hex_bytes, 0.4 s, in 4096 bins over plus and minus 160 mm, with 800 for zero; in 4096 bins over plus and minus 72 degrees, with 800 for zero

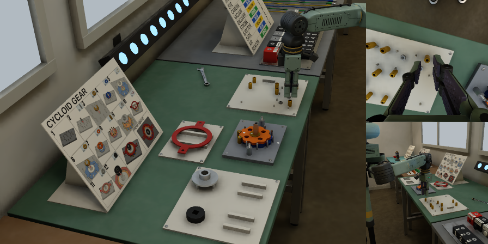R 328 848 1585, 0 100 0, -12 0 -99, 24. Base. Camera 912, -3 52 86, 100 6 0

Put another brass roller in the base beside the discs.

8037FA8867FA8007FCCD2800800800
